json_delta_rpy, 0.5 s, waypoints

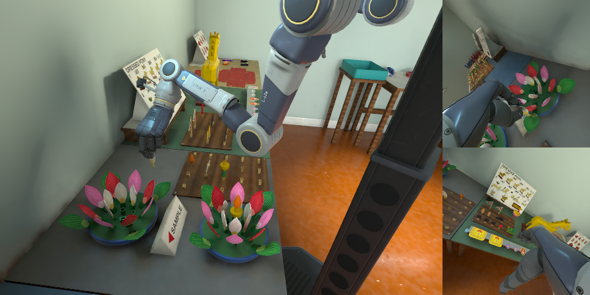R 362 -401 400, 0 0 -100, 91 42 0, 96, tips 15 -12 123, 21 106 124, 4 106 125, -13 107 122, -28 104 102. L 428 355 194, 0 3 -100, 32 -95 -3, 0, tips 14 -37 124, 23 -50 126, 6 -54 125, -10 -40 62, -22 -39 57. Base. Camera -132 666 604, 57 -63 -53, -72 -69 5

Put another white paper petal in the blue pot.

{"right": {"position": {"x": 0.1, "y": 0.3, "z": 0.1}, "thumb": {"thumb_x": -0.1, "thumb_y": 0.0, "thumb_z": 0.0}}, "left": {"position": {"x": -33.2, "y": 112.2, "z": -39.0}, "rotation": {"roll": -2.7, "pitch": -0.9, "yaw": 35.8}, "thumb": {"thumb_x": 1.4, "thumb_y": -4.1, "thumb_z": -1.4}, "index": {"index_x": 0.7, "index_y": -2.8, "index_z": -0.1}, "middle": {"middle_x": -0.1, "middle_y": 1.4, "middle_z": -0.6}, "ring": {"ring_x": -0.1, "ring_y": 0.1, "ring_z": 0.2}, "little": {"little_x": 0.3, "little_y": 0.0, "little_z": 0.6}}, "base": {"forward": 0.0, "left": -0.1, "turn_left": 0.0}}
